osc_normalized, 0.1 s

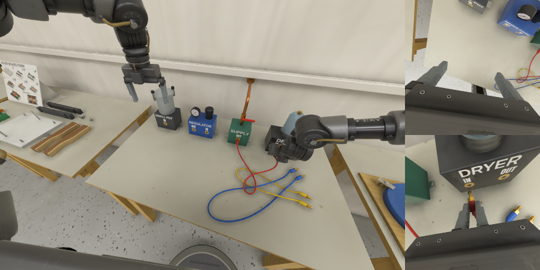R 580 -301 906, 54 -11 -83, -20 -98 0, 14. L 576 262 1170, 0 0 -100, 0 -100 0, 110. Base. Camera 132 9 1432, 71 8 -70, 11 -99 0

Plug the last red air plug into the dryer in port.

[0.000, 0.000, 0.000, 0.000, 0.000, 0.000, 1.00, 0.000, 0.000, 0.000, 0.000, 0.000, 0.000, -1.00, 0.000, 0.000, 0.000]
